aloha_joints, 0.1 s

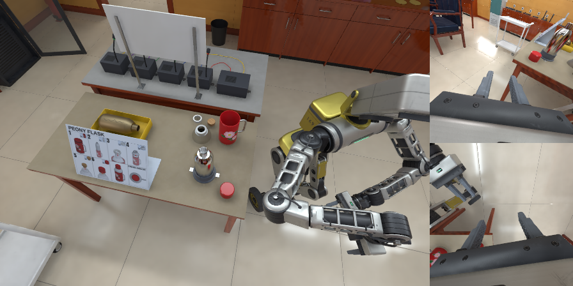R joints 99 60 -74 111 103 -111 -14, 385 -269 327, 0 0 -100, 93 -38 0, 70. L joints 55 21 -89 108 -94 22 -33, 286 -172 147, -14 -93 -34, -99 15 0, 36. Torso joints 364. Base. Camera 292 -738 1089, -48 23 -85, 40 92 2
[0.957, 0.360, -1.552, 1.879, -1.643, 0.383, -0.575, 0.32, 1.732, 1.056, -1.291, 1.937, 1.802, -1.932, -0.248, 0.64, 0.364, 0.000, 0.000, 0.000]

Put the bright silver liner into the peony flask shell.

[0.957, 0.359, -1.552, 1.877, -1.642, 0.384, -0.575, 0.32, 1.731, 1.059, -1.291, 1.936, 1.802, -1.931, -0.252, 0.64, 0.364, -0.015, 0.000, 0.031]
